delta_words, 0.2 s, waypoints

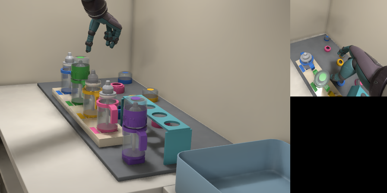R -130 293 1501, -18 96 21, 64 -5 77, 80, tips 15 -1 124, 24 94 126, 6 94 125, -10 40 64, -22 39 59. Base. Camera 1315, 1 29 96, 100 -4 0

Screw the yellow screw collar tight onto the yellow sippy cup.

R right 51 down 11 away 23 tipnear 1 ccw 10 tipright 5 close 1t500499500i500500500m499500500r500500501l500500500 B500500500
